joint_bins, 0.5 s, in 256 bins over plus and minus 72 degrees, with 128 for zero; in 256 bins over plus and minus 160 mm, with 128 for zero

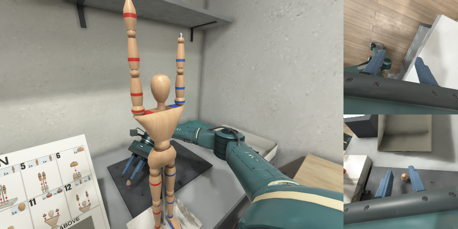R joints 79 46 -83 63 -44 86 -92, 523 -209 72, -21 76 -62, 96 26 -1, 34. L joints 126 4 99 126 -115 -61 -25, 182 511 101, 1 0 -100, 99 10 1, 66. Torso joints 294. Base. Head -40 20. Camera 101 -60 463, 72 -60 -34, -64 -77 0

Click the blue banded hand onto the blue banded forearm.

126 127 128 128 127 126 127 79 128 128 128 128 128 128 128 152 128 128 128 128 128 128
